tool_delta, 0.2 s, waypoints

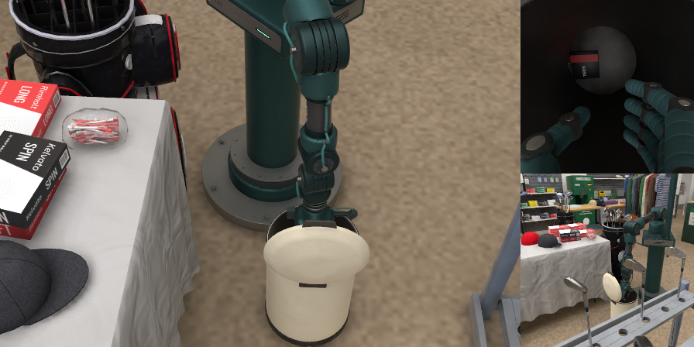R 137 1558 1139, 2 100 -7, -4 -7 -100, 39, tips 0 -30 144, 35 28 147, 12 28 147, -12 28 147, -35 28 147. Camera 1885, 0 75 66, 100 0 0

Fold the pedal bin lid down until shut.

R501506458500500500501t500500500i500500500m500500500r500500500l500501500
